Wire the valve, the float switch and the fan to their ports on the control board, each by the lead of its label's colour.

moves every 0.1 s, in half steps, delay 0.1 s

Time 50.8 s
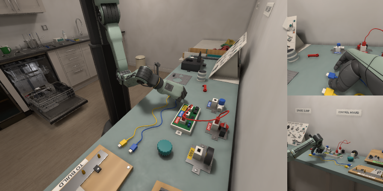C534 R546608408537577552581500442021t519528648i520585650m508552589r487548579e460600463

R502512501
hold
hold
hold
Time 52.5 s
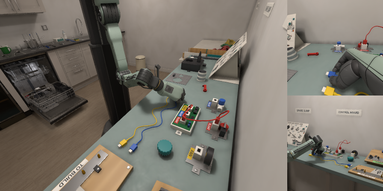C534 R546610408537577552581500442005t520537648i521571650m508552582r487548573e460600464

R499496502m500500496r500501497
R499490502498498499500
R500478500496496500500t502510497m500501497r500501497
R501464498491494499500
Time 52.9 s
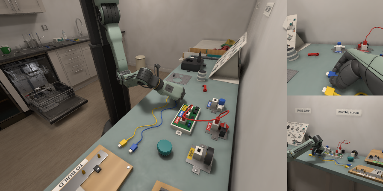C534 R546607409537578551582499443006t520537648i521571650m508552578r487550570e460600463

R501458498488490497500
R500458493483486497500m500501498r500502499
R498464487479484497500
R498474483475482495500
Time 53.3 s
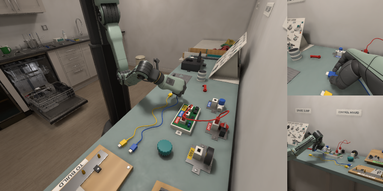C534 R546598406534584542588488453006t520537648i521571650m508554576r486552568e462598458

R498484480472480496500
R498488476471478495500
R496490475469478494500
R496490475469478494500t501510497i502489496
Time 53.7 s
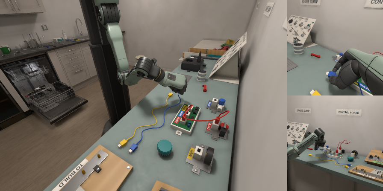C534 R545596400532591528593476472006t520537648i521571650m508554576r486552568e464597454

R497488477471478495500t501513496i502487495
R497490477471478495500t501510497i502489496
R496490475468478495500t501509498i501491497
R496490475468478495500t501511497i501490497
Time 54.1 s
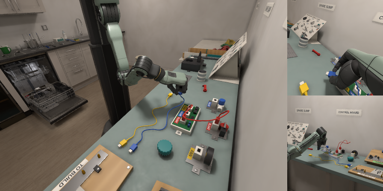C534 R544594394532594511595468496006t520537648i521571650m508554576r486552568e465595450

R495490476471478495500t501509497i501491497
R495492476471478495500t502512497i502489497
R495492476469478494500t501509498i501491497
R495492476471478495500t502512497i502489496
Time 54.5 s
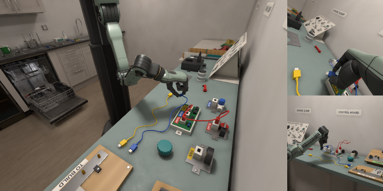C534 R543592388536593495592465519006t520537648i521571650m508554575r486552568e465593447

R493492475470478496500t501510498i501490497
R494492474468478495500i501491497
R495492476469478494500
R495492476471478495500t501509497
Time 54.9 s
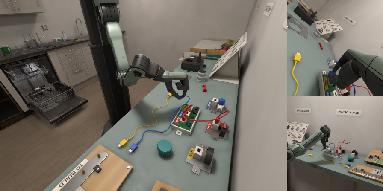C534 R543590383541589482586468540006t521537648i521572650m508554575r486552568e465592444

R495492476470478496500
R494492474470478496500
R494494474471478495500
R493494475469478494500
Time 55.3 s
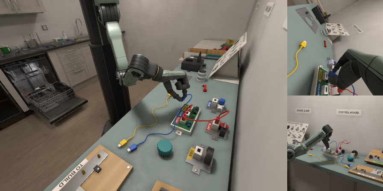C534 R542588376550581468575478562006t521537648i521571650m508554575r486552568e465590440

R493492475469478494500
R494494474470480496500
R496500475471480497500
R499506478474482497500
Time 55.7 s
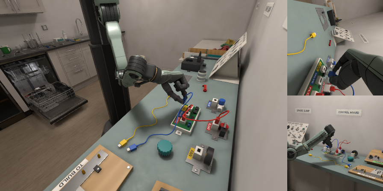C534 R541587370558571460563492577006t521537648i521571650m508554575r486552568e465588437

R504514481479486497500
R508520486483488497500
R508522491488492497500
R506518494492494498500
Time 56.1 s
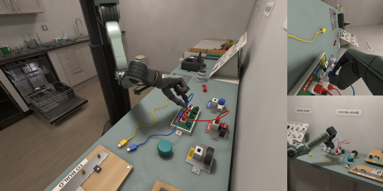C534 R543591367563564457557499582006t521537648i521571650m508554575r486552568e465588437

R504512498
hold
hold
hold
R503504499498500499500
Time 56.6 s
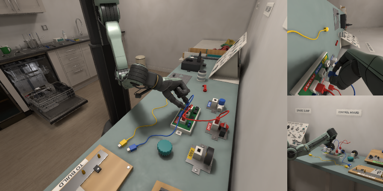C534 R543592367564564457556500583006t521537648i521571650m508554575r486552568e465588437

R505508499497500498500
R505510499
R504508500499500497500
R502510501
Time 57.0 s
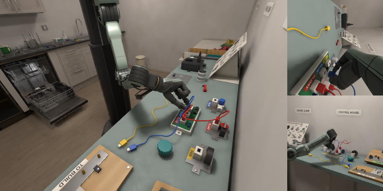C534 R544594366565562456556500583006t521537648i521571650m508554575r486552568e465588438

R497512501498500499500
R500510500
R504506498
R503506499
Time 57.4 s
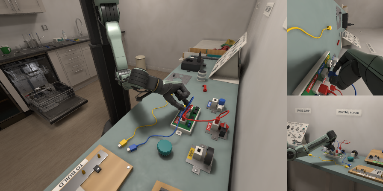C534 R545596366565561455556501583006t520537648i521571650m508554575r486552568e465589439

R499506502
R497508501t502512497i502489496
R501510498503502499500t503514496i502486495
R502512497503504499500t504517495i503484494
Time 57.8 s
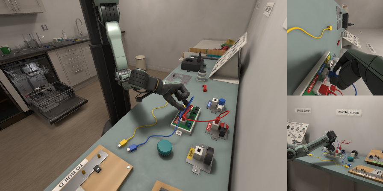C534 R544596366565561455557500582006t519538648i521571649m508554575r486552568e464589439

R502514497503506499500t504519494i503481493
Rt505521494i504479492
Rt504522493i504478491
hold
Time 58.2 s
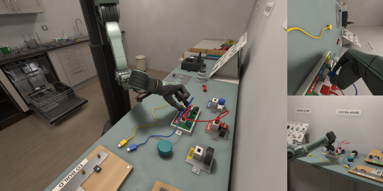C534 R544597366565561454558499581005t520539648i522571649m508554575r486552568e464590440

Rt505521493
R502510497t506525491i505473489
R500514496503500499500t506532487i506468485
R500518496505500499500i506467485
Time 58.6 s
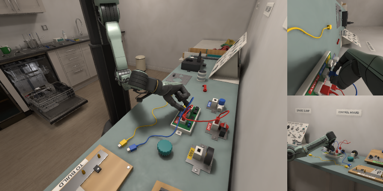C534 R544597366565561455558498581005t520539647i521571649m508554575r486552568e464590440

R499520495505500499500i507467484
R500524493t507532487
R501526494
R501530494503500502500t505531487i507466484
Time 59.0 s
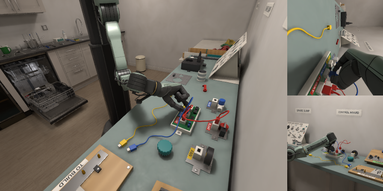C534 R544599366566561456558495581004t518540647i521572649m508554575r486552568e463590440

R501526494
R500530496
hold
hold
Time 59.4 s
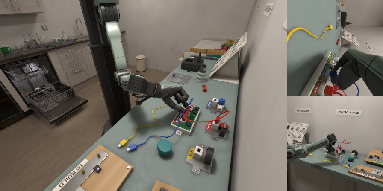C534 R544600366567560456558495581004t515540647i521572650m508554575r486552568e463590440

hold
R504516498t507525491i505471487r500500499
R504508498t506517495i504478492
R503502499t505512497i502483494
R502498501t503509498i500487496
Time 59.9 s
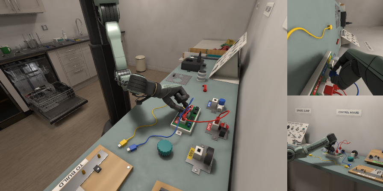C534 R544599366566561457558494581004t517540647i523572650m508554575r486552567e463590440

R502496501500500500500t503507499i501489497
Rt502506499i501492498
Rt501504499i500494498
Rr500500501
R501500498t501503499i501496499
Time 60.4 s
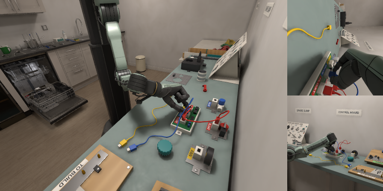C534 R544599366566561457558495581007t518537648i521572650m508554575r486552567e463590440

R501502498t500501500i500499500r500499500
R501504498t500500501i500501500r500500499
Rt500499500
Ri500501500
Rt500499500
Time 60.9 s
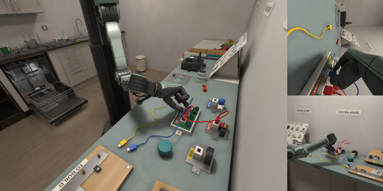C534 R544599366566561457558494581009t517536648i521574650m508554575r486552566e463590440

Rt500497500i500503500
Rt501493500i499509499m500498503r500498504
Rt501492500i498510500m500499505r500498506
Rt502495500m500498509r500499506
Rm500499509r500499507
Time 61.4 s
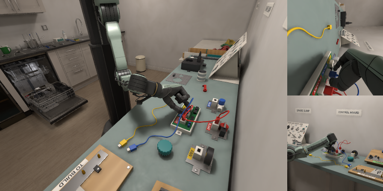C534 R544599366566561457558494581021t518528648i520584650m508552581r487550572e463590440

R495496501501504503500m500500507r500499506
R486492501503506506500m499502504r500499506
R474486501506512510500m499501502r500499503
R464482502509518512500m500500502
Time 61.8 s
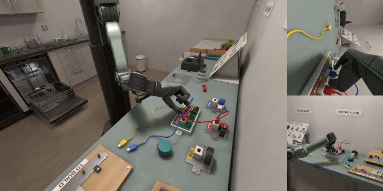C534 R542598366562564456561495579021t519528648i520585650m508552588r487549579e463590440

R454482503510522515500m500500502r500500501
R448484502511524518500
R446492501511528520500
R447502499511530520500
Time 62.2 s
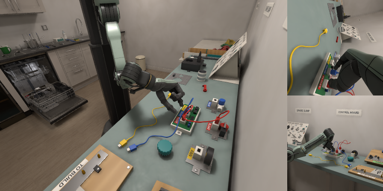C534 R529595366543576451576499565021t519528648i520585650m508552589r487549580e461592442

R451512497511530518500
R452518495511530518500
R451518492509532517500
R454514492507534516500
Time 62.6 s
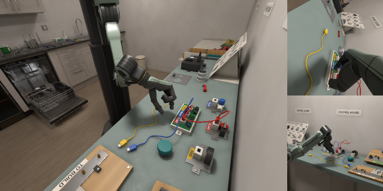C534 R517598365521584449589505545021t519528648i520585650m508552589r487549580e459593445

R457512491505534515500
R460510489506534513500
R462508485505534512500
R465506484503536511500
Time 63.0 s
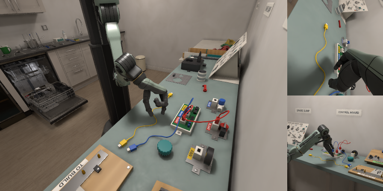C534 R507601363499587451597513521021t519528648i520585650m508552589r487549580e459594447

R469504482501536510500
R470500480499536509500
R474498478498536508500
R476498477498536508500
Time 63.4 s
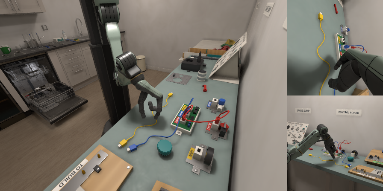C534 R499601358480587454598519493021t519528648i520585650m508552589r487549580e459594447

R480494475497536505500
R486492473495536504500
R488490472493536505500
R489488471491536504500
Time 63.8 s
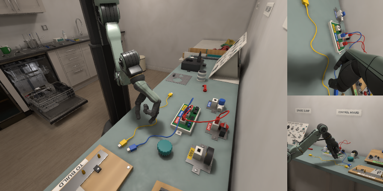C534 R495600353467585459593522469021t519528648i520585650m508552589r487549580e462593446

R493484468490536501500
R497484466488534500500
R502482464488534500500
R505480464487534499500
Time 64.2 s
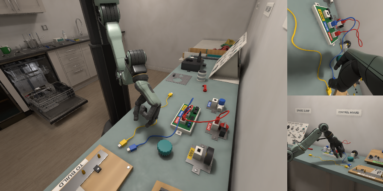C534 R493596345454581465579519441021t519528648i520585650m508552589r487549580e466591443

R509478461485534498500
R509480461485532498500
R504488465483530497500
R498498468483528497500
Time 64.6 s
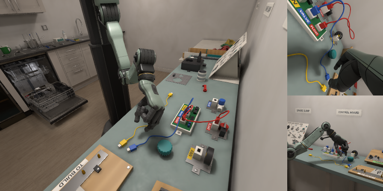C534 R494592337447579468561510422021t519528648i520585650m508552589r487549580e471588440

R491512476485522498500
R487520483488518497500
R485520489492512498500
R490516494494508499500
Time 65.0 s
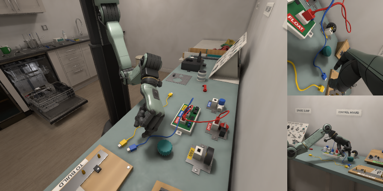C534 R492595333444577470550502413021t519528648i520585650m508552589r487549580e471589441

R495510497
hold
hold
R496506495
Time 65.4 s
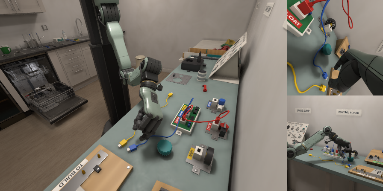C534 R491596332444577469548500412021t519528648i520585650m508552589r487549580e471589442

R492516491
R487528486500502500500
R485536482
R484536484500502500500
